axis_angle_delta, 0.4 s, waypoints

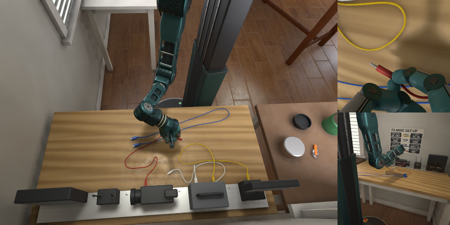R 124 346 77, -32 15 -94, 80 -49 -35, 13, tips 0 29 106, 6 3 149, -7 4 149. Base. Camera 255 649 967, -12 -44 -89, -98 20 3

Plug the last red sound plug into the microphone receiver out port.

position: 10.3 2.4 0.3; rotation: -0.03 -0.06 -1.00 22.7; gripper: 1.3; thumb: 0.0 0.0 0.0; index: -1.4 -0.8 -1.0; middle: 1.4 -0.8 -1.0
base: 0.0 0.0 0.0
